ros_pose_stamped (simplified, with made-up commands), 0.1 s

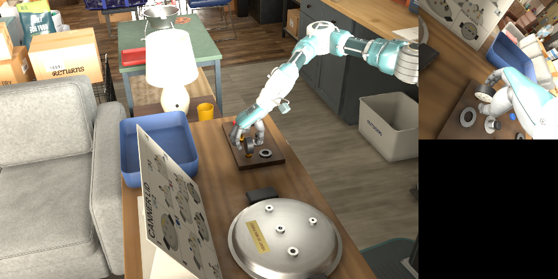R 546 -306 74, 0 0 -100, 99 -16 0, 52, tips 15 14 124, 24 79 125, 6 82 125, -10 40 66, -22 39 60. Base. Camera 988 662 829, -25 -79 -57, -94 34 -6
pose: {position: {x: 0.5465, y: -0.3063, z: 0.0744}, orientation: {x: -0.763, y: -0.646, z: 0.002, w: 0.000}}
gripper: {position: 0.0517}
thumb: {thumb_x: 0.0153, thumb_y: 0.0138, thumb_z: 0.1241}
index: {index_x: 0.0237, index_y: 0.0789, index_z: 0.1255}
middle: {middle_x: 0.0064, middle_y: 0.0823, middle_z: 0.1253}
ring: {ring_x: -0.0098, ring_y: 0.0397, ring_z: 0.0659}
little: {little_x: -0.0215, little_y: 0.0385, little_z: 0.0599}
base: {forward: 0.0000, left: 0.0000, turn_left: 0.000}

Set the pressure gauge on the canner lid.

pose: {position: {x: 0.5465, y: -0.3062, z: 0.0745}, orientation: {x: -0.763, y: -0.646, z: 0.002, w: 0.001}}
gripper: {position: 0.0437}
thumb: {thumb_x: 0.0154, thumb_y: 0.0179, thumb_z: 0.1241}
index: {index_x: 0.0237, index_y: 0.0739, index_z: 0.1255}
middle: {middle_x: 0.0064, middle_y: 0.0773, middle_z: 0.1253}
ring: {ring_x: -0.0098, ring_y: 0.0397, ring_z: 0.0658}
little: {little_x: -0.0213, little_y: 0.0384, little_z: 0.0604}
base: {forward: 0.0000, left: -0.0001, turn_left: 0.000}
